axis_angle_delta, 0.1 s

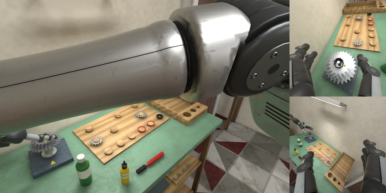R 512 -111 537, 51 81 -28, 85 -43 31, 126, tips 0 -75 145, 23 74 147, 0 74 147, -23 74 147. L 480 666 168, 67 -52 -53, -70 -67 -23, 109, tips 0 63 147, 23 -79 143, 0 -64 149, -23 -77 144. Base. Camera -116 427 603, 84 -24 -49, -27 -96 2

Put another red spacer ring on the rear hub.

right position: 0.0 0.0 0.0; rotation: 0.87 -0.48 0.04 0.1
left position: 0.0 0.0 0.0; gripper: 12.6; thumb: 0.0 1.2 -0.2; index: 0.0 -1.9 -1.0; middle: 0.0 -1.0 -0.2; ring: 0.0 -2.2 -1.2
base: 0.0 0.0 0.0
